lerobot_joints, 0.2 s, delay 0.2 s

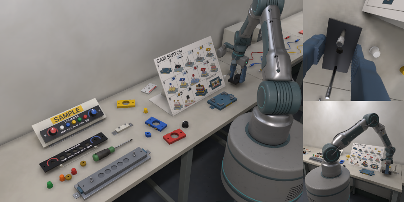R joints 33 48 94 3 36 42, 543 -318 36, 5 1 -100, 97 22 5, 51. Torso joints 169. Base. Camera -496 857 956, 69 -41 -59, -51 -86 0
{"j1.pos": 32.7, "j2.pos": 48.0, "j3.pos": 94.0, "j4.pos": 3.5, "j5.pos": 35.6, "j6.pos": 41.6, "grip.pos": 57, "t1.pos": 168.7, "forward.pos": 0.0, "left.pos": 0.0, "turn_left.pos": 0.0}

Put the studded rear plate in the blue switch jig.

{"j1.pos": 32.5, "j2.pos": 38.5, "j3.pos": 94.0, "j4.pos": 2.8, "j5.pos": 45.2, "j6.pos": 42.6, "grip.pos": 47, "t1.pos": 168.8, "forward.pos": 0.1, "left.pos": -0.1, "turn_left.pos": 0.0}
